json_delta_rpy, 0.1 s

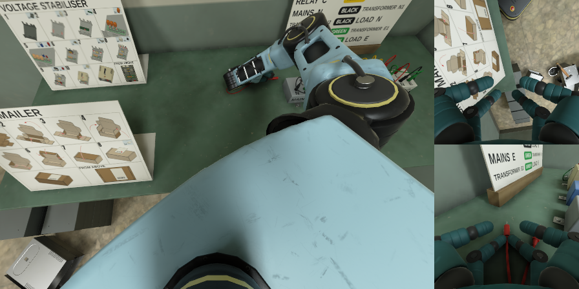R 419 -610 27, -3 -96 -29, -100 3 0, 33, tips 19 -24 109, 19 24 109, -19 9 129, -19 -8 129. L 460 330 326, 0 0 -100, -67 74 0, 32, tips 19 24 109, 19 -24 109, -19 -17 131, -19 17 131. Base. Head -40 68. Camera 98 -37 596, 29 -25 -93, -64 -76 0

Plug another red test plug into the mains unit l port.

{"right": {"position": {"x": -1.3, "y": -1.9, "z": 17.7}, "rotation": {"roll": 3.5, "pitch": -0.3, "yaw": -2.7}}, "left": {"position": {"x": 0.3, "y": -0.3, "z": -0.1}}}
